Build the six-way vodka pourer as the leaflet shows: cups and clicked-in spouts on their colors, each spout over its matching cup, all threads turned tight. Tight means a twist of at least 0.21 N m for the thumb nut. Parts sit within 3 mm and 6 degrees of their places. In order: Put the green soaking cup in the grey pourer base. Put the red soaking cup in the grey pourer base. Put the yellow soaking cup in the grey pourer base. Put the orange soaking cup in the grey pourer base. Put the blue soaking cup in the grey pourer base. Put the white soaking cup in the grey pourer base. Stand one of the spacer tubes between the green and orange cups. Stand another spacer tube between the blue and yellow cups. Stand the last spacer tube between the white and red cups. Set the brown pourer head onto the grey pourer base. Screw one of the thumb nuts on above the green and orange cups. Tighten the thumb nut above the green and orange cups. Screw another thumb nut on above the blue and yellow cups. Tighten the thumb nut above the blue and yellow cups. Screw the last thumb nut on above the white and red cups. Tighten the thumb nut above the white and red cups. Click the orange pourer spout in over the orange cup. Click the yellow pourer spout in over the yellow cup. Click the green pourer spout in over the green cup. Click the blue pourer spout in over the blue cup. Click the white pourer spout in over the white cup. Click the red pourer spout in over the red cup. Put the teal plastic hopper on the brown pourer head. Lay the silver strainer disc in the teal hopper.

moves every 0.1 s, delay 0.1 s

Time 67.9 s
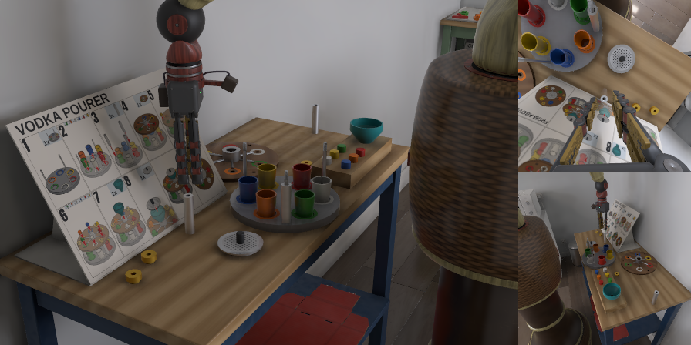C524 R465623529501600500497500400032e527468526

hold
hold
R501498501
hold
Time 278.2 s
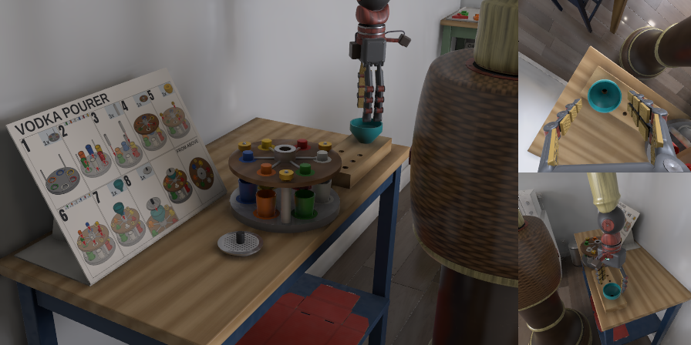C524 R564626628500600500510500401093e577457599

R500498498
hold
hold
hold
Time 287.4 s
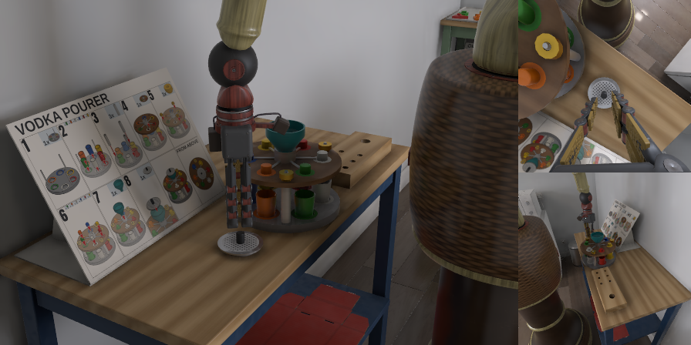C524 R489638514501600500510500401029e521468516

R504516502
R502518501500500500482
R501515500
R501510500
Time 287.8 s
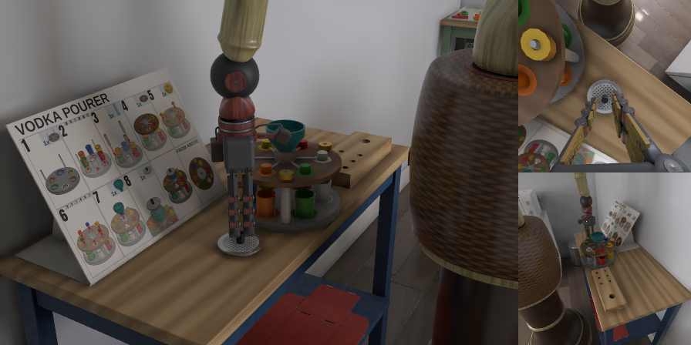C524 R489645514502600500510500401029e518475516

hold
hold
hold
hold
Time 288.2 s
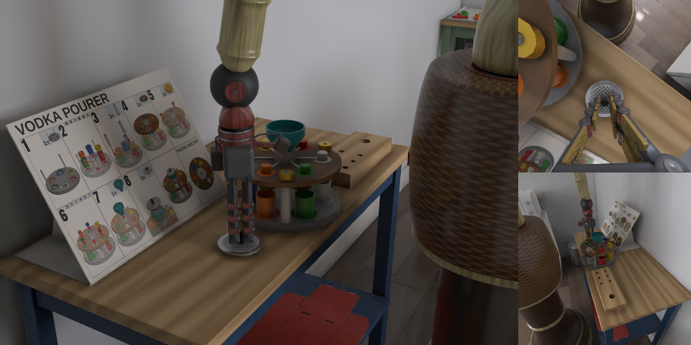C524 R489647514501600500510500401014e517476516

hold
R501491500500500501496
R501481500
R501464501
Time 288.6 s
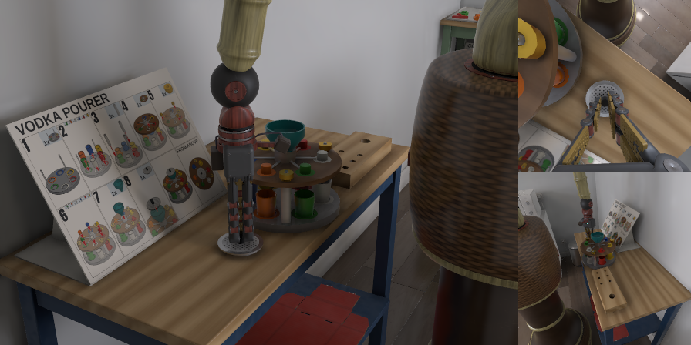C524 R489645514501600500510500401014e519473516

R502451502
R503443504
R506443508500500499500
R509444516
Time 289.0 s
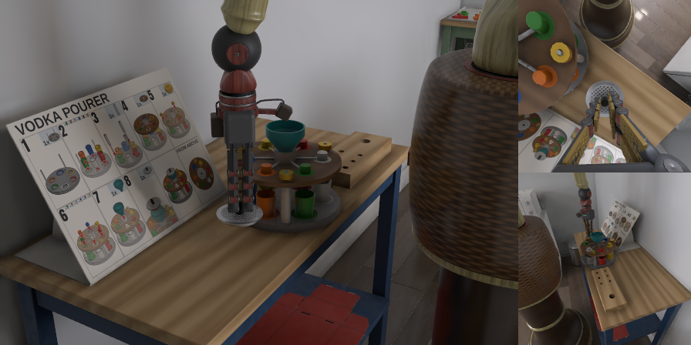C524 R490625515500600500510500401014e530456518

R512447523
R516453531
R520458536
R523464542
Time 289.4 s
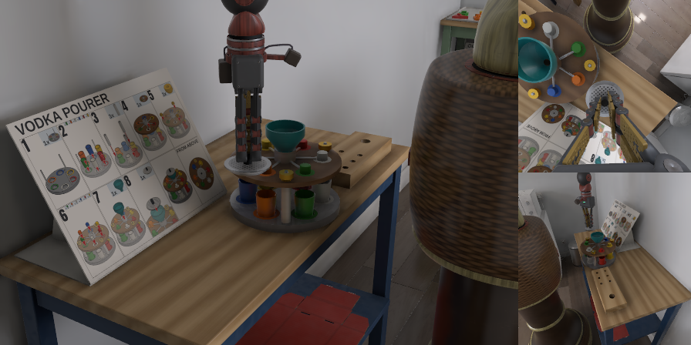C524 R494607523500600500510500401014e541444523

R524470545
R526478548
R527486549
R525497545
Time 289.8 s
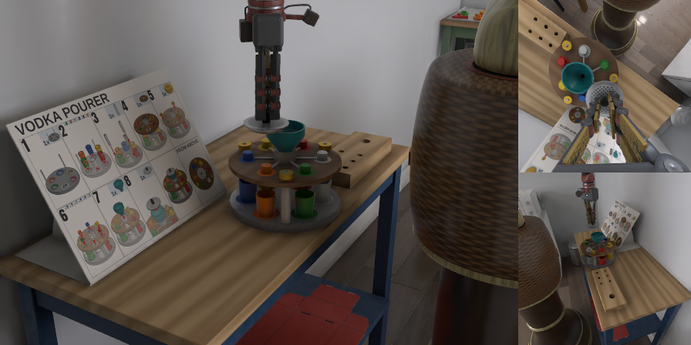C524 R504594544500600500510500401014e556433535

R521506537
R513513523
R506514510
R502509502
